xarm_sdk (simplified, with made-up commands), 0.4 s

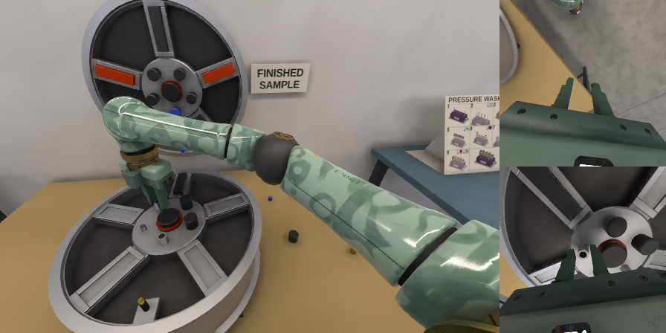R 605 -33 187, 0 0 -100, -82 -57 0, 28. L 385 423 269, -1 0 -100, -28 96 0, 35. Base. Head -32 34. Camera 187 -46 527, 71 -44 -56, -52 -85 0
right.set_servo_cartesian([604.9, -33.2, 187.4, 180.0, 0.2, -55.2])
right.set_gripper_position(217)
left.set_servo_cartesian([385.0, 423.0, 268.6, 179.9, -0.4, -164.0])
left.set_gripper_position(269)
base.move(0.0, 0.0, 0.0)
head.move(-31.7, 34.0)

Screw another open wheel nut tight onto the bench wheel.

right.set_servo_cartesian([604.5, -32.8, 186.5, 179.9, 0.3, -6.3])
left.set_servo_cartesian([385.0, 422.8, 268.6, 179.9, -0.4, -164.0])
